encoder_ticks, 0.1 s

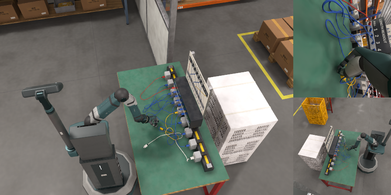R joints 80 42 128 -38 -44, 131 -501 15, -36 -37 -85, 69 -73 3, 0, tips 14 40 123, 17 52 126, 7 44 68. Torso joints 628. Base. Camera -952 -295 1874, 60 -7 -80, -14 -99 -2
2964,2524,3502,1618,1546,0,14,40,123,17,52,126,7,44,68,628,0,0,2048

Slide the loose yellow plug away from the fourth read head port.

2944,2518,3534,1594,1548,0,15,43,122,18,49,125,7,44,68,628,0,0,2048
